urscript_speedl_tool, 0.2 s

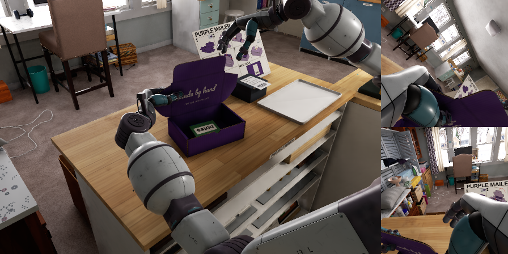R 141 368 1005, -53 79 -32, -50 2 86, 80, tips 21 8 153, 30 108 155, 6 108 155. L -49 481 899, 82 5 57, 57 -7 -82, 2, tips 21 -45 154, 29 -66 155, 7 -70 154. Base. Camera 652, 0 57 82, 100 0 0

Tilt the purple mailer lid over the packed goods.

speedl(in_tool([0.000, 0.000, 0.000, 0.00, 0.00, 0.00]), a=5) # right
rq_move(84) # right
set_thumb([0.000, 0.000, 0.000]) # right
set_index([0.000, 0.000, 0.000]) # right
set_middle([0.000, 0.000, 0.000]) # right
speedl(in_tool([-0.008, 0.004, -0.002, 0.00, -0.02, -0.40]), a=5) # left
rq_move(241) # left
set_thumb([0.002, 0.027, -0.003]) # left
set_index([0.000, -0.021, 0.000]) # left
set_middle([0.000, -0.018, 0.000]) # left
set_base([0.000, 0.000, 0.00])
